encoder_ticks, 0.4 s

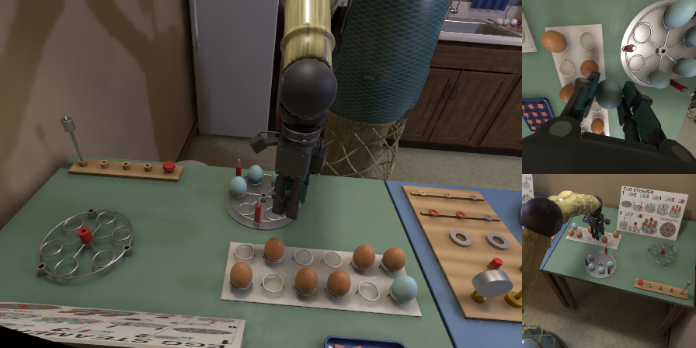R joints 133 0 18 82 -17 -52 113, 854 -61 133, 1 1 -100, -100 0 -1, 41. Torso joints 532. Base. Camera 1285 32 541, -73 -27 -62, -39 92 6
3557,2049,2256,2985,1860,1452,3330,41,532,0,0,2048

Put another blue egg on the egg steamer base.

3607,2095,2192,3073,1873,1490,3369,39,532,0,0,2048
